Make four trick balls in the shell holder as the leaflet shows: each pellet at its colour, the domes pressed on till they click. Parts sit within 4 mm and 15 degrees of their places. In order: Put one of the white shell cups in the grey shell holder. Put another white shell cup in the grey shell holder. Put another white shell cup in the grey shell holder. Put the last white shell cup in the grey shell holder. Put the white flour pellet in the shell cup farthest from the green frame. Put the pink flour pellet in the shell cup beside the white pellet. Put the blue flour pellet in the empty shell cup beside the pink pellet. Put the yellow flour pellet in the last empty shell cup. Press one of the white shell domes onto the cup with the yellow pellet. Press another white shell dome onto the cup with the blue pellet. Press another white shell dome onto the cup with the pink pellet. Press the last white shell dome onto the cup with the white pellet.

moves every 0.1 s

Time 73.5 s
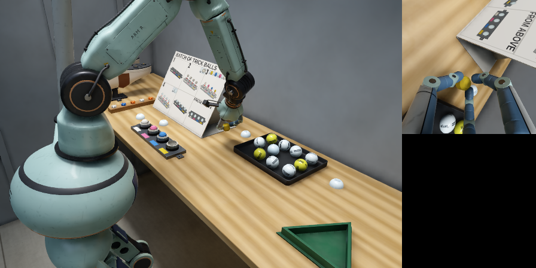C527 R517623518489580558559458569023t500479647i512507643m480512646e485496465

R456497471503495506500
R455497472504494508500
R456498472504493509500
R457499471505492510500
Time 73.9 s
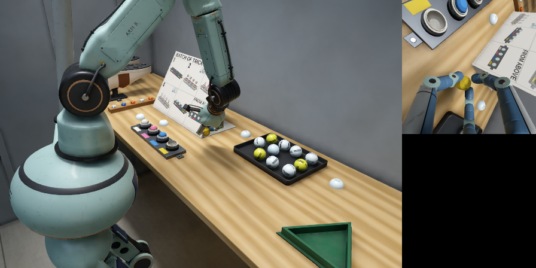C527 R498622506477576561558460571023t500479647i512507643m480512646e483492459

R458499471506491511500
R460499471506491511500
R466499475505492510500
R474499481504494508500
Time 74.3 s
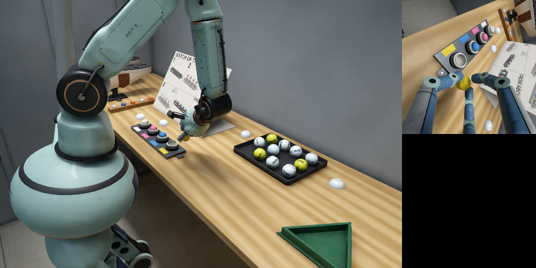C527 R480621494460566564555462574023t500479647i512507643m480512646e487494452

R486500490502496505500
hold
hold
hold
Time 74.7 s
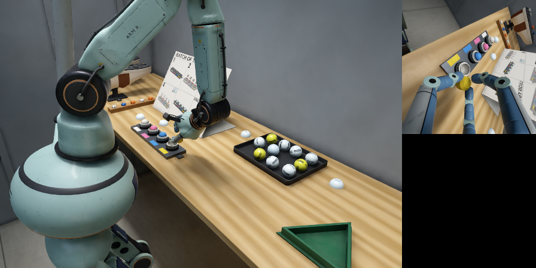C527 R477621491455563564554463575023t500479647i512507643m480512646e488495451

R492502512
R484505523
R482509525
R486511521
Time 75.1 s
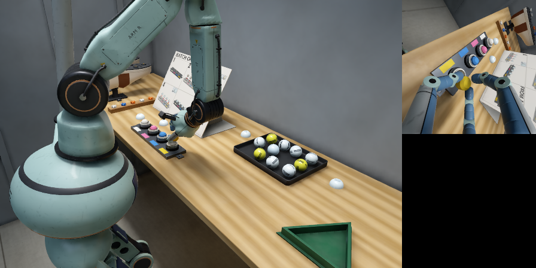C527 R471623499455563563554463576023t500479647i512507643m480512646e488497457

R492512512
R496513505
R499512502
R500509501t500504498m504494498
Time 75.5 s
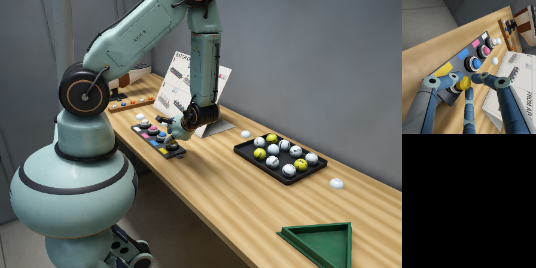C527 R469628503455563563554463576023t500479647i512507643m480512646e492502461

Rt500501499m501498499
R500500500t500499500i501501500m499501500
R500498500t500497500i503502500m497502500
Rt500495500i505503500m496502500
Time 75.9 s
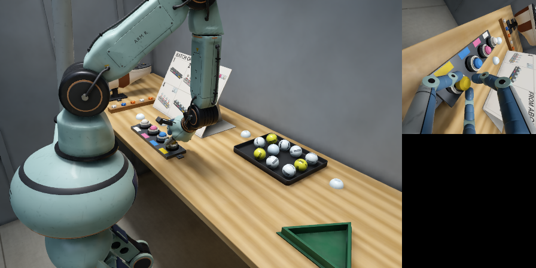C527 R469629503455563563554463575026t500477647i513508643m478513646e492502461

Rt500491500i510506502m493503500
Rt500494500i510506503m496501500
Ri508505502
R500499499t500495500i509505501m496502500
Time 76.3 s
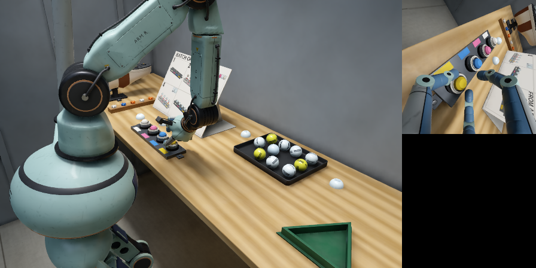C527 R469629503455563563554463575042t500470647i522513645m473515646e492502461

R500491499t500492500i510506501m493504500
R501483501
R507478504498502496500
R515476507495504493500t500498500
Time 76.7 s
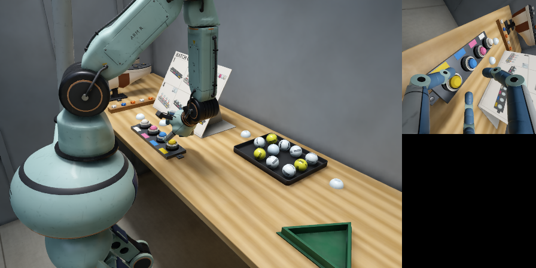C527 R470623503457565563554463575059t500462647i532519647m467519646e486496460

R524481510494506490500i501500500
R532488512493507488500i501500500
R540493514493507488500
R546496515494507488500
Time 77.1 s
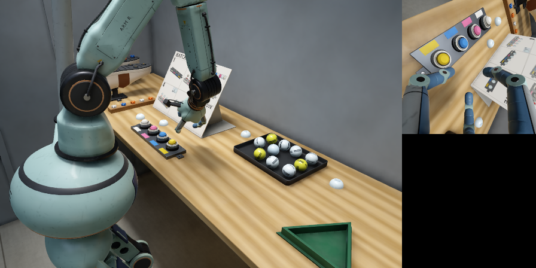C527 R482617507472575560555462574061t500461647i533519647m466519646e475486460

R548499514494506490500
R548501514495505492500
R547504514496504494500
R547506515497502496500
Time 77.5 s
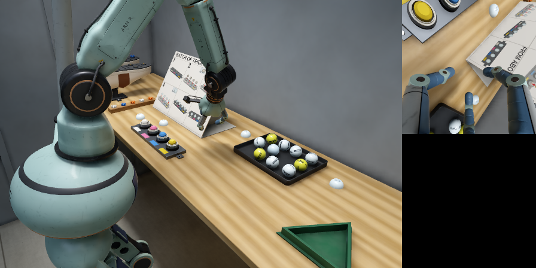C527 R505618514488583554556461573061t500461647i533519647m466519646e477488463

R546508518496501498500
R545509521495499499500
R543511525495498500500
R541512527494497502500
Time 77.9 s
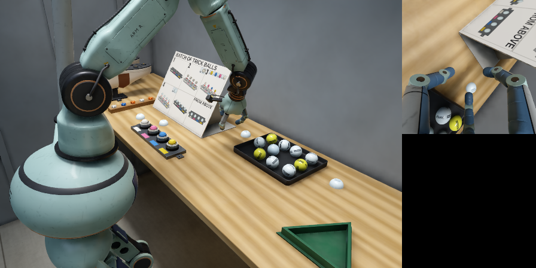C527 R525622523488587548554465576061t500461647i533519647m466519646e486498468

R538514527493495503500
R536515526492495503500
R530514522493495503500
R523510517494496502500
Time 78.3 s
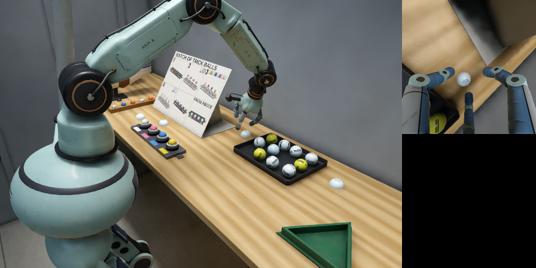C527 R539627532480590538550476583061t500461647i533519647m466519646e495515477

R513506509
R504502503
hold
R500500500500500500500
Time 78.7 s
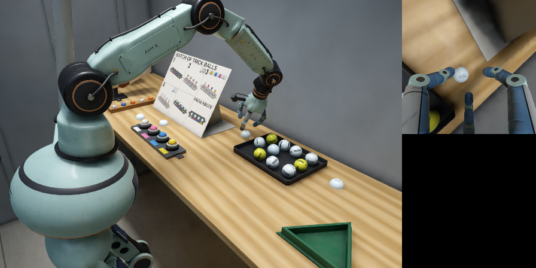C527 R543629535478591534548480585061t500461647i533519647m466519646e497520479

R500500500
hold
hold
hold
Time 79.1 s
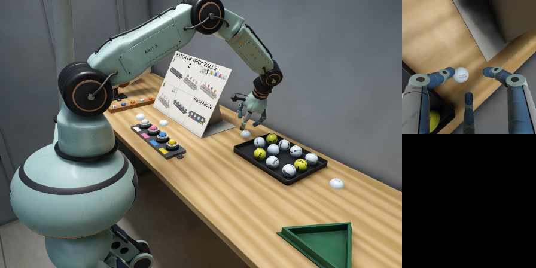C527 R543629535478591534548480585061t500461647i533519647m466519646e497520479

R499508503
R498515505
R497520505
R498519504
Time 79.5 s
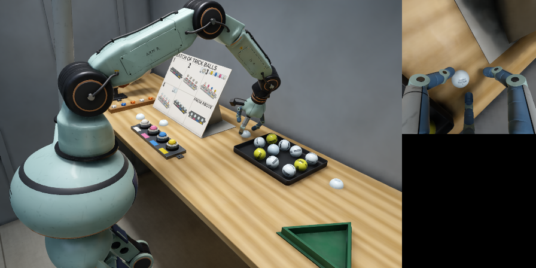C527 R542636537478591534548480585061t500461647i533519647m466519646e498523481

R499515503
R500509502t500506500i495497500m505497500
R499506500t500512500i490494500m510494500
R499504500t500503500i498499500m502499500
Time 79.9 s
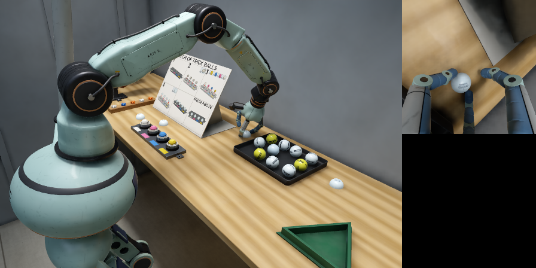C527 R542639538478591534548480585047t500469647i527516647m472516646e499526482

R500504500t500504499i494497499m506497499
Rt500505499i492496498m507496498
hold
Rt500505499i495497498
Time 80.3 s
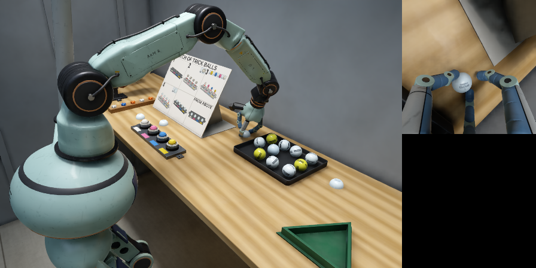C527 R542640537478591534548480585038t500471646i520512645m476516646e499527482

R501501501t500505499i497498499m505495499
R501495501m504494498
R500486499501500499500t500505499
R496472493503501498500t500506499i499499500m505493498
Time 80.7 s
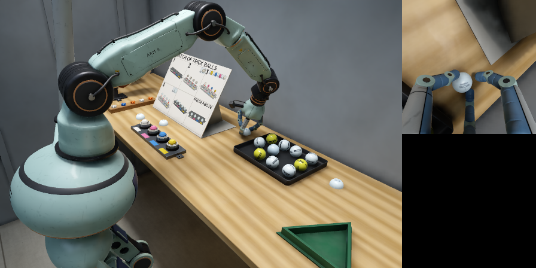C527 R542636537479591535548479585036t500472646i518511644m477516646e498524481

R491463487505502496500
R481462480508503493500
R469466474510504492500
R459475471508504492500
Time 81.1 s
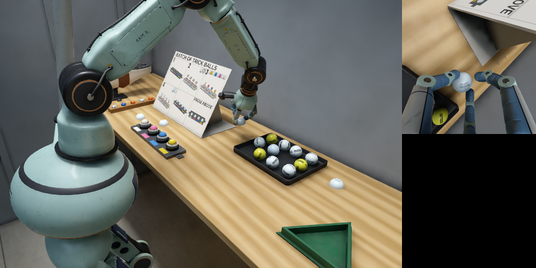C527 R534622530489589545550466580035t500472646i518510644m477516646e488503472

R454485471505502494500m504492498
R451492473502500497500t500505498i501500500m503493498
R450495474500498499500t500504499i502501501m502494499
R450497475498496501500t500505498i501500500m504493498
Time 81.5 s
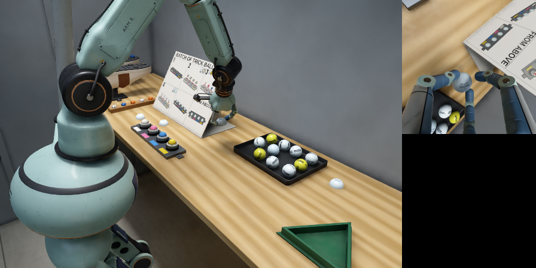C527 R514617518496587549548459577036t500472646i519510644m476515646e476488465

R450500475497495503500i499500500m505493498
R451502476495494505500
R451504476494493506500
R451505476493492507500
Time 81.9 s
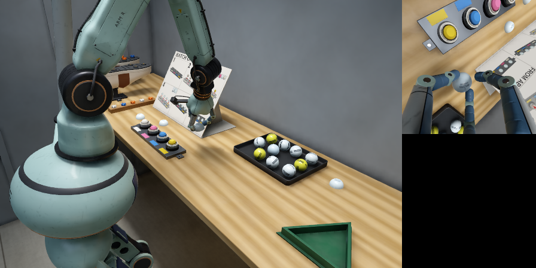C527 R493617507488589543544466583036t500472646i518510644m476515647e468482461

R453506476492492508500
R462505479493493507500
R471504484494494506500
R484503492496496504500
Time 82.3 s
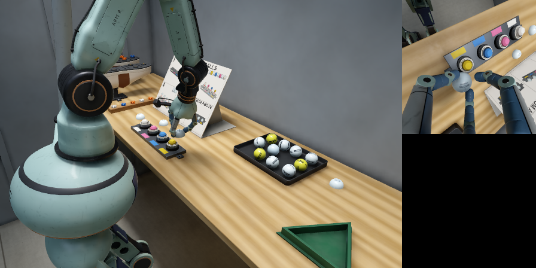C527 R474619497475591532537479590036t500472646i518510644m476515647e464480461

R494502498
hold
R500500500
R499501501
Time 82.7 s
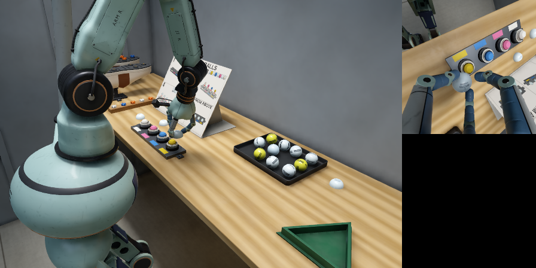C527 R473619497474591531537480591036t500472646i518510644m476515647e465480461

R494506508
R488512515
R487516515
R490517511
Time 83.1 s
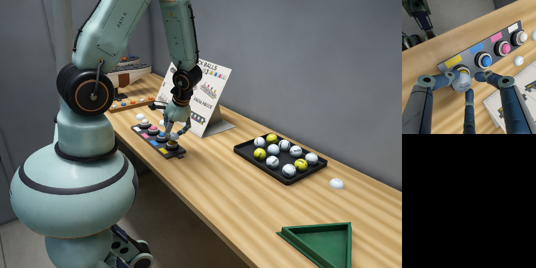C527 R469625502474592531537480591036t500472646i518510644m476515647e467483466

R495515506
R498512503
R500509501
R500507500m504492498
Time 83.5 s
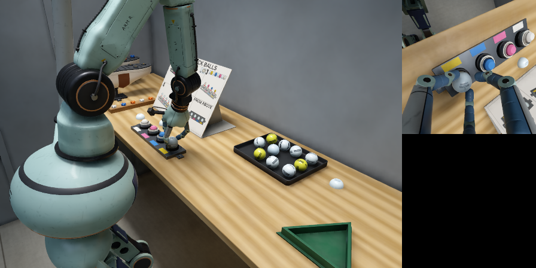C527 R468630504474591531537480591036t500472646i518510644m476515647e471487471

R500507500
R500509501
R500507501
hold
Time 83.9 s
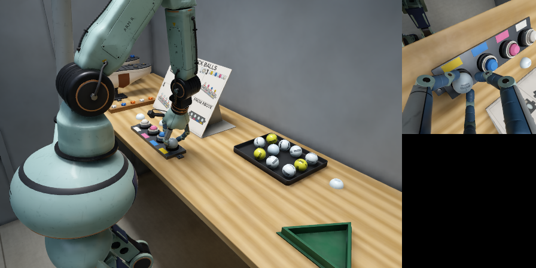C527 R468632503474592531537480591035t500472646i518510644m477517646e473489472

Rt500506499i498499499m505489497
hold
R500503501m506493498
R500501501t500502499i501500500m501497500
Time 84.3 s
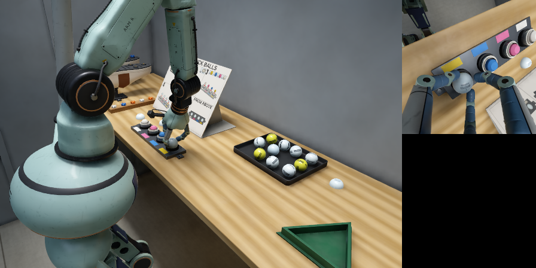C527 R468632503474592531537480591034t500472646i516510644m478517646e472489472

R500499501t500499500i502501501m498500501
Rt500496500i504503501m496501501
Rt500495500i506504501m495502500
Rt500490500i512507501m490502500
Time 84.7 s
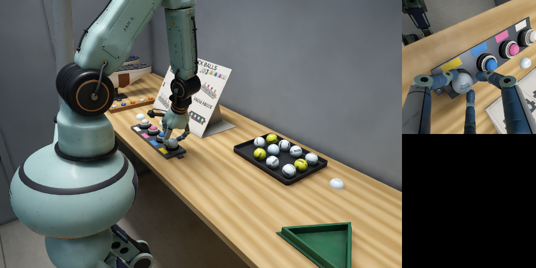C527 R468631504474592531537480591041t500469646i520512645m475519646e472488472

Rt500492501i512506502m492501500
Rt500496500m495500500
R500498500t500499500i506503501m498500500
R500491500
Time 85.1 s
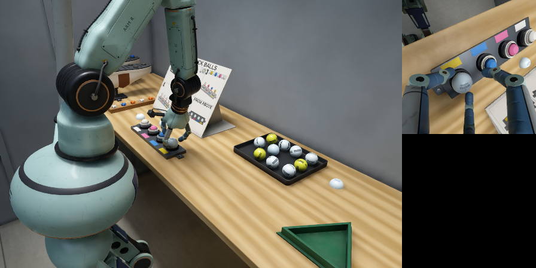C527 R468631504474591531537480591059t500462646i531518646m467520646e472488472

R501482499500501500500
R509475494502505499500i501501500
R519472489503510497500
R527475484504514496500
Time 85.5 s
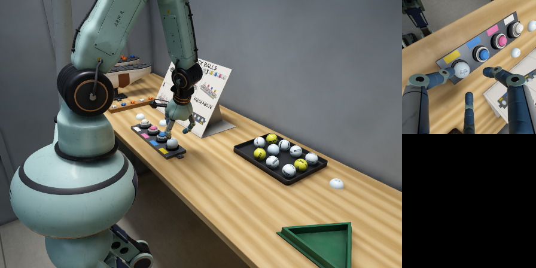C527 R474620501480591536545476586061t500462646i533519646m467520646e465481464

R533480483505516496500
R537484482505517495500
R540487482504517495500
R543490482504518495500
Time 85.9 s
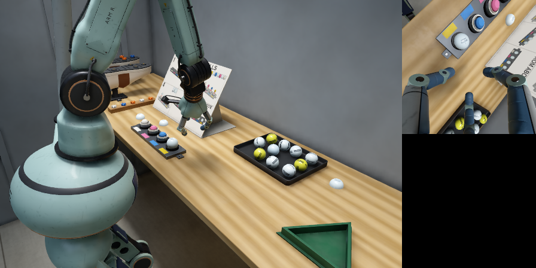C527 R491613493497589546563466570061t500462646i533519646m467520646e461477454

R547492483503518495500
R550494482502518496500
R551496481502517497500
R551497480502517498500
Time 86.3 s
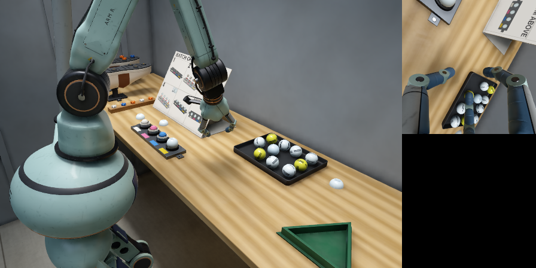C527 R512611485513587548577461550061t500462646i533519646m467520646e465478450

R550498479501517499500
R550499478501516499500
R550500477501516499500
R549501477501516500500
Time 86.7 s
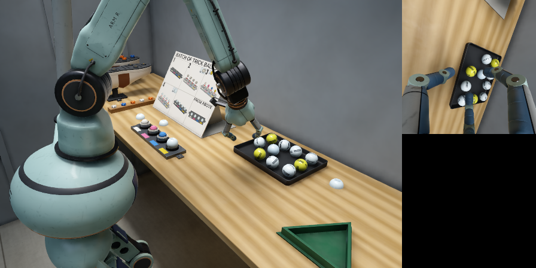C527 R534611475525586545587460529061t500462646i533519646m467520646e472482446

R549501476501516501500
R548502475501515502500
R548503475502514502500
R549504475502514502500
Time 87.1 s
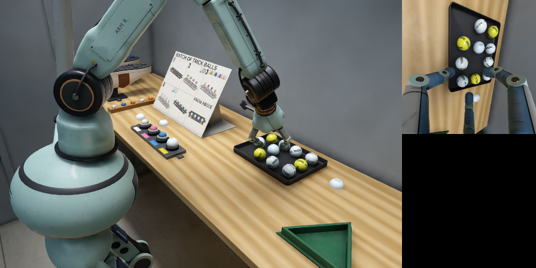C527 R555612464531586541592463509061t500462646i533519646m467520646e481488442

R549505475502514502500
R548508475502514502500
R548512476502514503500
R547516477502514503500
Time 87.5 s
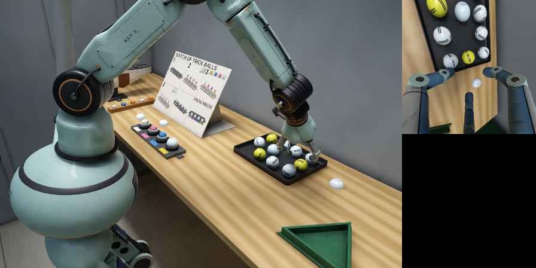C527 R576616453535586537594467488061t500462646i533519646m467520646e492498438

R546520479502514503500
R544525482503514503500
R541529486503514503500
R533528491502512502500
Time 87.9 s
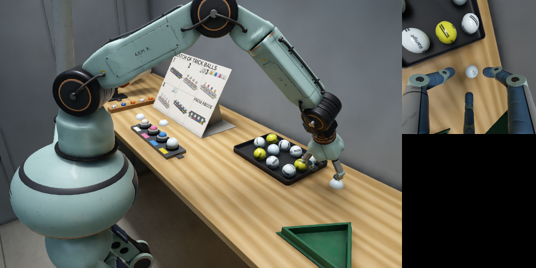C527 R595627445537587534591474468061t500462646i533519646m467520646e504515434

R524524496502510502500
R512514500
hold
hold
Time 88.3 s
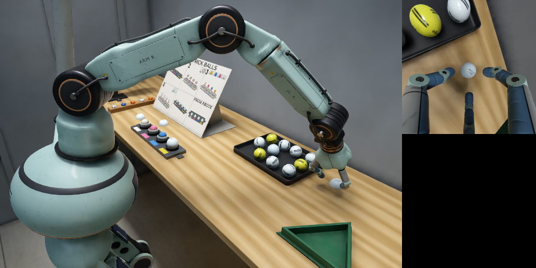C527 R599632445538587532589476462061t500462646i533519646m467520646e508523433

hold
R508506507
R515511512
R516514513
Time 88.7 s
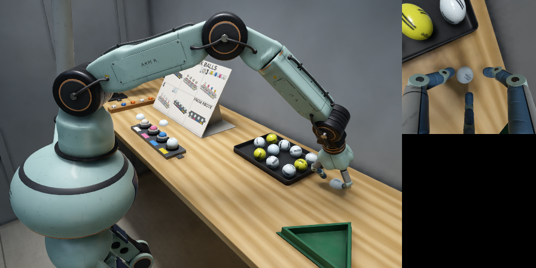C527 R603635448538587532589475462061t500462646i533519646m467520646e510527434

R513513511
R508511507
R504509503t500505500i495497500m505497500
R501506501t500511500i490494500m510494500
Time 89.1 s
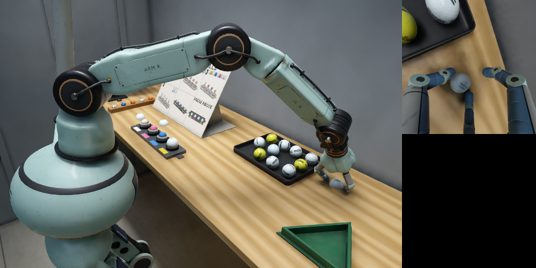C527 R606639451538587532589475462059t500463646i532519646m468519646e512534436

R500505500t500511501
Rt500501500i497498499m503498499
Rt500503499i494496498m506495498
hold
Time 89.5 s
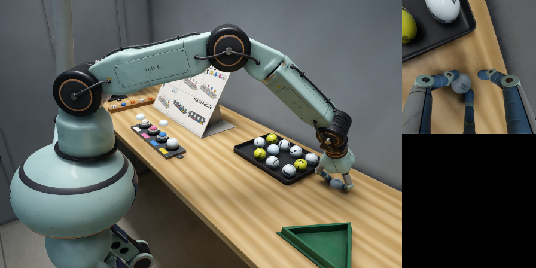C527 R606640451538587533589476462040t500471645i523513645m476515646e512534436

R500502500i495497498m506495498
R500501500t500504499i497498499
R500495500
R499486500m504495498
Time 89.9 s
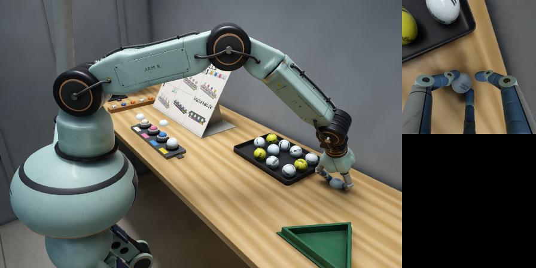C527 R606639451538587533589476462036t500472645i519511644m477515646e512534436

R492474500499497499500i499500500m504494498
R482467502498493498500
R470466506497490497500
R462470511497487496500
